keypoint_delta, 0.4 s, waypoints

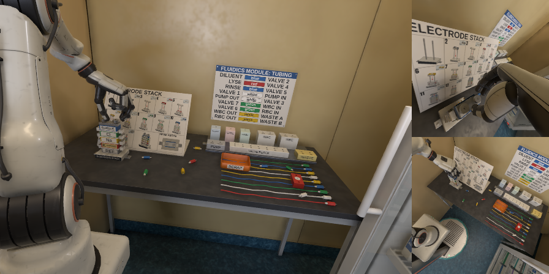R -353 313 875, 0 100 1, 88 0 47, 38, tips 21 37 176, 34 96 178, 9 96 178, -14 57 94, -30 56 85. Base. Camera 500, 3 39 92, 100 -9 0

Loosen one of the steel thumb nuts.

R500502501504500504500500492t501499500i500500500m500500500r500500500l500500499 B501500500
